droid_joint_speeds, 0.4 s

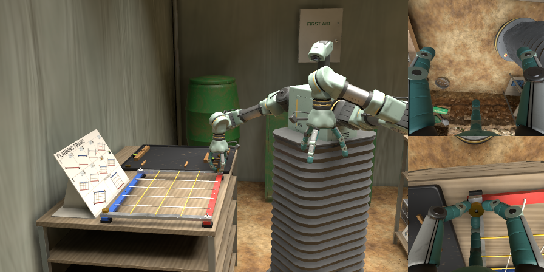R joints 46 55 -49 123 -157 131 167, 391 -290 58, 0 0 -100, 93 37 0, 23, tips 0 -19 147, 18 11 147, -17 9 146. L joints 119 72 -90 108 -132 148 -111, 383 417 327, 0 0 -100, 0 -100 0, 142, tips 0 82 147, 71 -41 147, -71 -41 147. Torso joints 357. Base. Camera 1287 1457 743, -41 -88 -26, -90 43 -2

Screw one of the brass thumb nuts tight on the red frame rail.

[0.20, 0.08, -0.28, 0.00, 0.23, -0.25, -1.03, 0.75, 0.000, -0.021, -0.001, 0.016, 0.008, -0.001, -0.016, 0.010, 0.001, 0.00, 0.00, 0.00, 0.00, 0.00, 0.00, 0.00, 0.00, 0.000, 0.000, 0.000, 0.000, 0.000, 0.000, 0.000, 0.000, 0.000, 0.000, 0.000, 0.000, 0.000]
